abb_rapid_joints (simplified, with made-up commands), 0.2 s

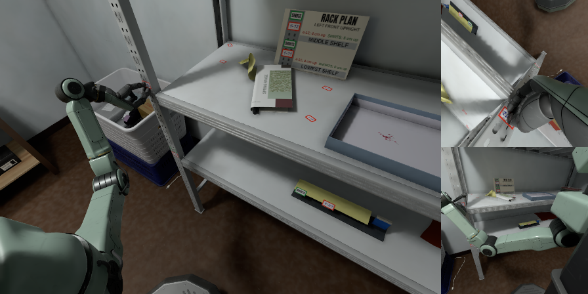R joints -76 60 86 130 107 20, 458 609 482, 95 31 1, 6 -16 -99, 4, tips 20 45 149, 31 68 150, 8 68 150, -13 50 74. Torso joints 466. Camera 282 -243 962, 34 58 -74, 80 -60 -11
MoveAbsJ [-75.6,60.4,85.8,130.1,107.2,19.9], v10, fine, tool0;
g_MoveTo 3.9;
Set_thumb [19.6,45.2,148.6];
Set_index [30.8,68.4,150.3];
Set_middle [8.1,68.0,150.1];
Set_ring [-13.4,49.7,74.3];
Set_torso [465.6];

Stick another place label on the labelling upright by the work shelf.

MoveAbsJ [-75.1,61.6,84.4,131.2,108.8,20.0], v30, fine, tool0;
g_MoveTo 4.6;
Set_thumb [19.5,45.0,148.7];
Set_index [31.5,69.4,151.0];
Set_middle [8.0,66.9,149.9];
Set_ring [-13.4,49.8,73.8];
